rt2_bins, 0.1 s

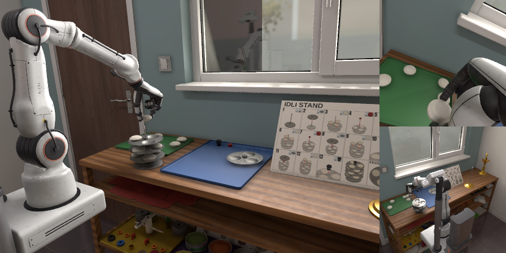R 614 70 1018, 4 21 -98, 99 -14 1, 27, tips 20 33 176, 21 101 178, 9 62 94, -14 59 84, -31 58 76. Base. Camera -398 -873 1312, 80 55 -25, 55 -83 -6

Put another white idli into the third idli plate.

0 116 116 135 128 127 139 231 128 128 128 128 128 128 128 128 128 128 128 128 128 128 128 128 128 128
